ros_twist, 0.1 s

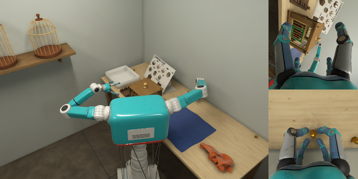R 458 -658 30, 2 0 -100, 95 -32 2, 33, tips 0 -24 123, 23 0 123, 0 23 123, -24 0 123. L 432 161 266, 46 -79 -41, 86 30 40, 126, tips 0 73 123, 73 0 123, 0 -73 123, -73 0 123. Base. Camera -1100 137 1353, 80 -8 -59, -12 -99 -2

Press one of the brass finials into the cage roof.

right_twist: {linear: {x: 0.004, y: -0.002, z: -0.025}, angular: {x: 0.00, y: 0.00, z: 0.00}}
right_gripper: {position: 0.034}
right_thumb: {thumb_x: 0.000, thumb_y: 0.000, thumb_z: 0.000}
right_index: {index_x: 0.000, index_y: 0.000, index_z: 0.000}
right_middle: {middle_x: 0.000, middle_y: 0.000, middle_z: 0.000}
right_ring: {ring_x: 0.000, ring_y: 0.000, ring_z: 0.000}
left_twist: {linear: {x: 0.000, y: 0.000, z: 0.000}, angular: {x: 0.00, y: 0.00, z: 0.00}}
left_gripper: {position: 0.126}
left_thumb: {thumb_x: 0.000, thumb_y: 0.000, thumb_z: 0.000}
left_index: {index_x: 0.000, index_y: 0.000, index_z: 0.000}
left_middle: {middle_x: 0.000, middle_y: 0.000, middle_z: 0.000}
left_ring: {ring_x: 0.000, ring_y: 0.000, ring_z: 0.000}
cmd_vel: {linear: {x: 0.000, y: 0.000}, angular: {z: 0.00}}
